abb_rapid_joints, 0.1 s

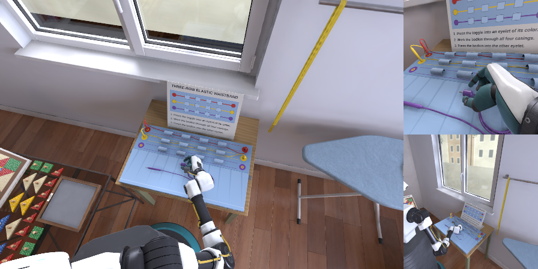R joints -13 28 103 33 -32 50, 444 -313 26, 37 59 -72, 84 -54 0, 14, tips 15 26 124, 15 67 125, 6 44 75, -10 40 67, -21 39 59. Torso joints 359. Base. Camera 14 -294 1118, 46 -13 -88, -28 -96 -1
MoveAbsJ [-13.5,27.8,103.4,33.2,-31.8,50.3], vmax, fine, tool0;
g_MoveTo 13.8;
Set_thumb [15.1,26.4,124.3];
Set_index [14.9,66.8,125.0];
Set_middle [6.2,43.5,74.7];
Set_ring [-9.8,40.3,66.5];
Set_little [-21.0,38.9,59.3];
Set_torso [359.2];
Set_base [0.0,0.0,0.0];

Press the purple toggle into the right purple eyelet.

MoveAbsJ [-13.0,26.6,101.4,33.5,-30.9,48.5], vmax, fine, tool0;
g_MoveTo 6.9;
Set_thumb [15.1,31.4,124.3];
Set_index [14.9,62.8,125.0];
Set_middle [6.1,43.5,74.8];
Set_ring [-9.9,40.4,66.7];
Set_little [-20.7,38.9,59.3];
